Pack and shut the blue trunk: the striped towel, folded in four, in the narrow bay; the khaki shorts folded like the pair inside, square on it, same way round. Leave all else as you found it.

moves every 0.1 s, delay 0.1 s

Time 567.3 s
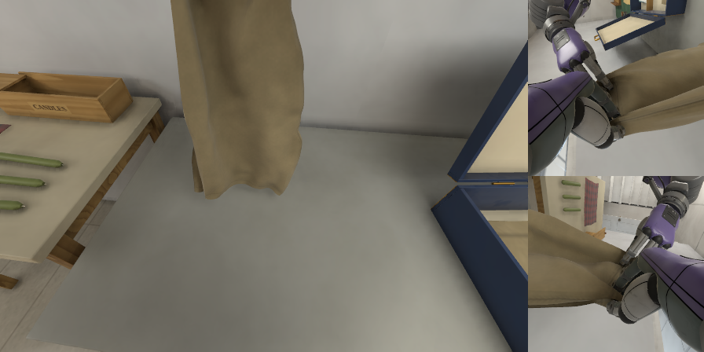C550 R502506341486546587401494488003t516542623i522559625m504560624r487555622e596514283 L473506341514547587401506512001t516459622i520443624m504442625r487446622e387513266 E500550

hold
E500491
E500470
E500449
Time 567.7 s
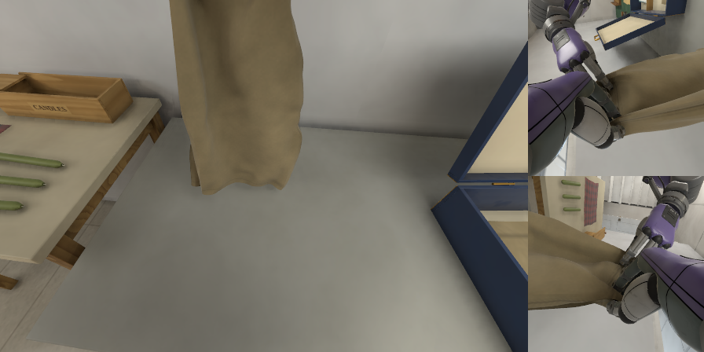C550 R502506341486546587401494488003t516542623i522559625m504560624r487555622e596514283 L473506341514547587401506512001t516459622i520443624m504442625r487446622e387513266 E500550

E500444
E500459
hold
hold
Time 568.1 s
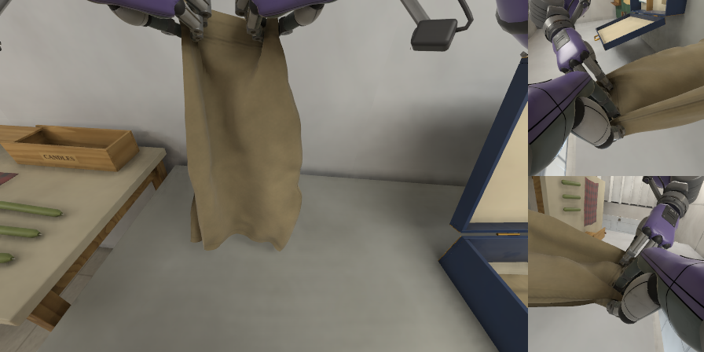C538 R502510339486546587401494488003t516542623i522559625m504560624r487555622e596519281 L473510339514547587401506512001t516459622i520443624m504442625r487446622e387518264 E500538

hold
hold
hold
hold
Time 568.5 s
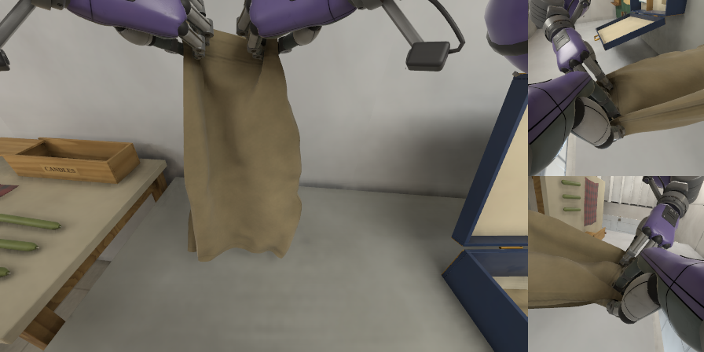C536 R502511339486546587401494488003t516542623i522559625m504560624r487555622e596519281 L473511339514547587401506512001t516459622i520443624m504442625r487446622e387518264 E500536

hold
hold
hold
hold
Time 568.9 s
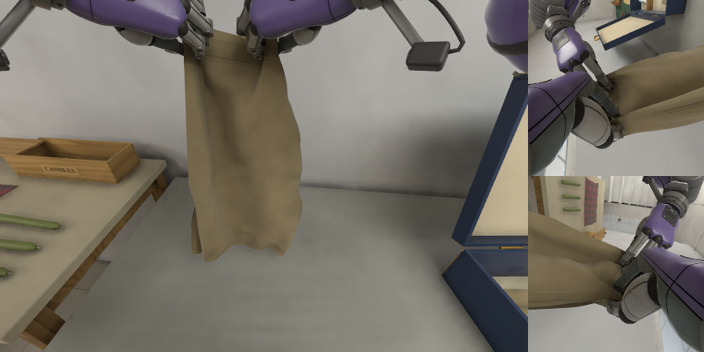C536 R502511339486546587401494488003t516542623i522559625m504560624r487555622e596519281 L473511339514547587401506512001t516459622i520443624m504442625r487446622e387518264 E500536

hold
hold
hold
hold
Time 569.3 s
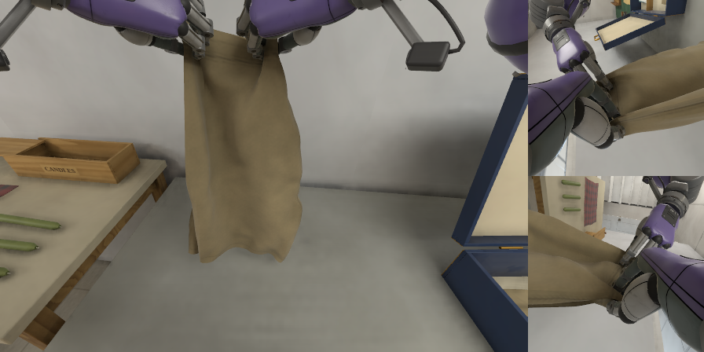C536 R502511339486546587401494488003t516542623i522559625m504560624r487555622e596519281 L473511339514547587401506512001t516459622i520443624m504442625r487446622e387518264 E500536

hold
hold
hold
hold
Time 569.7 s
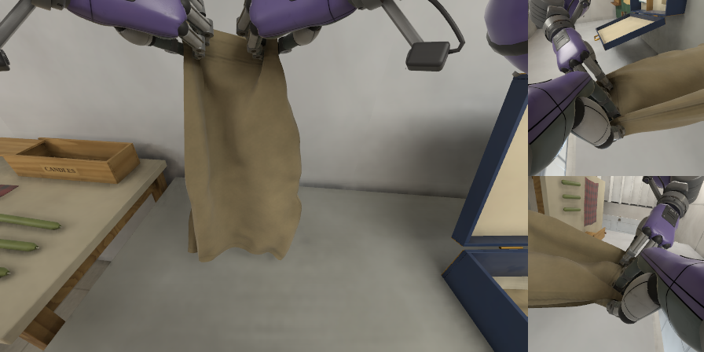C536 R502511339486546587401494488003t516542623i522559625m504560624r487555622e596519281 L473511339514547587401506512001t516459622i520443624m504442625r487446622e387518264 E500536

hold
hold
hold
hold
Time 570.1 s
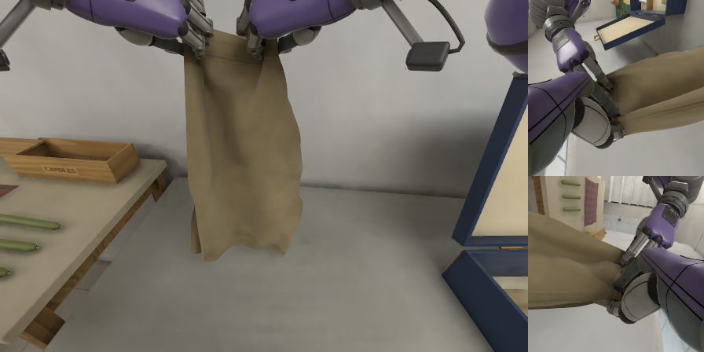C536 R502511339486546587401494488003t516542623i522559625m504560624r487555622e596519281 L473511339514547587401506512001t516459622i520443624m504442625r487446622e387518264 E500536

hold
hold
hold
hold
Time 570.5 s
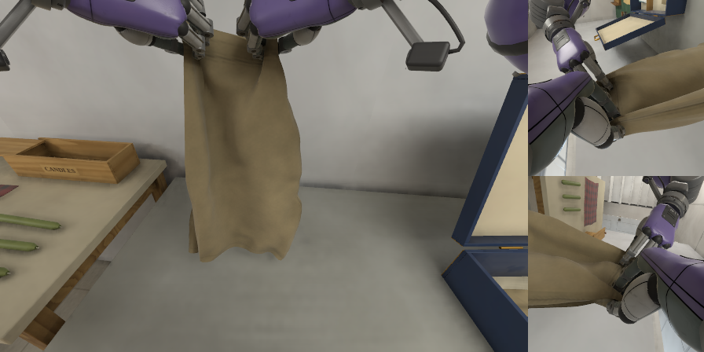C536 R502511339486546587401494488003t516542623i522559625m504560624r487555622e596519281 L473511339514547587401506512001t516459622i520443624m504442625r487446622e387518264 E500536

hold
hold
R501492500 L501492500501500500500
R503484500501500500500 L503484500
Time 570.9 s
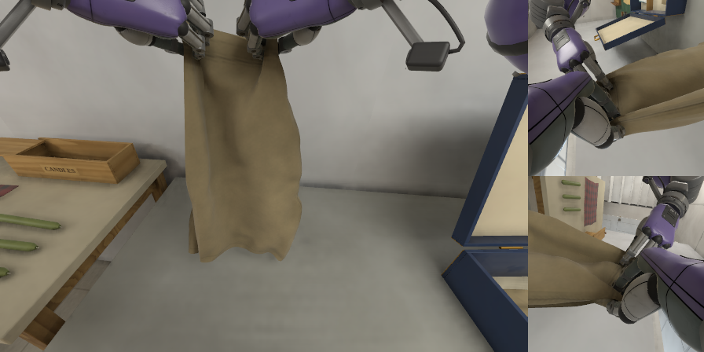C536 R503511339486547587401494488003t516542623i522559625m504560624r487555622e596519281 L473511339514547587401506512001t516459622i520443624m504442625r487446622e387518264 E500536

R504480499502500500500 L504480499502500500500
R505481499 L504480499
R504481500501500500500 L504481500502499499500
R504481500502500500500 L504481500e505488501
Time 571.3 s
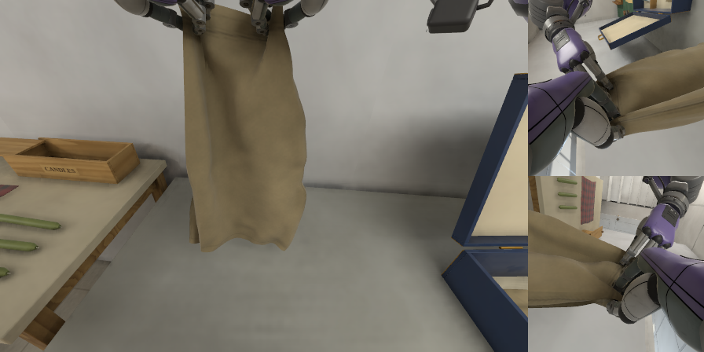C536 R504503339486545588401494487003t516542623i522559625m504560624r487555622e595516280 L475502339514544588401506513001t516459622i520443624m504442625r487446622e389515265 E500536

R504481500e499490497 L503481500502500500500e506488502
R504481499502500500500e499490497 L504480499
R504481499e498491498 L504481499502500500500
R504480500502500500500 L504480500
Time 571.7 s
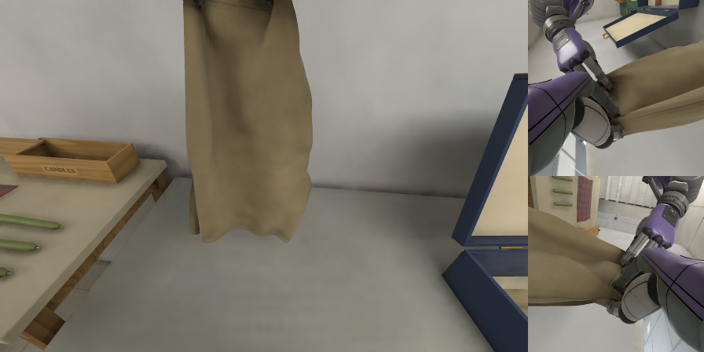C536 R506494339486542589401494487003t516542623i522559625m504560624r487555622e595513280 L476494339514542589401506512001t516459622i520443624m504442625r487446622e392511267 E500536

R503481500 L503481500502500500500
R503482500501500500500 L503482500
R502489499 L502489500
hold
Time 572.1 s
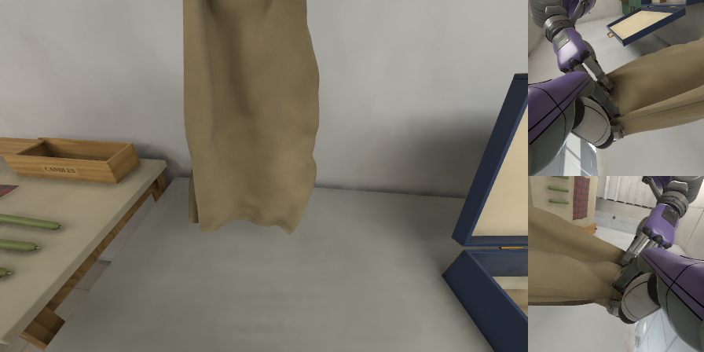C536 R507486339486541590401494487003t516542623i522559625m504560624r487555622e593509279 L478486339514541590401506513001t516459622i520443624m504442625r487446622e395507269 E500536

R500500500501500500500
hold
hold
hold
